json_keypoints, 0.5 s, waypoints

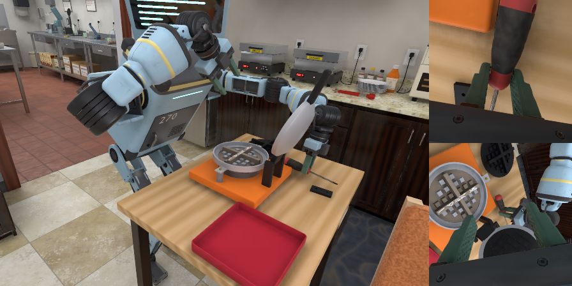R 423 -82 350, 12 66 -74, 13 73 68, 64. L 655 127 38, -7 -18 -98, 5 98 -18, 27. Base. Camera 877 -756 520, -54 73 -42, 79 61 5
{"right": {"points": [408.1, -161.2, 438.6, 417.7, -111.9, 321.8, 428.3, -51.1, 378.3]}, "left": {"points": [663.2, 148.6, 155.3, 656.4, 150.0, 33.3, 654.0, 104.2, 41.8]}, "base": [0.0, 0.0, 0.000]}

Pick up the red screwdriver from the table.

{"right": {"points": [408.1, -160.4, 439.3, 417.4, -112.3, 322.0, 428.6, -51.0, 377.9]}, "left": {"points": [662.1, 152.2, 162.2, 654.7, 140.3, 42.6, 653.9, 120.7, 46.3]}, "base": [0.4, -0.7, -0.001]}
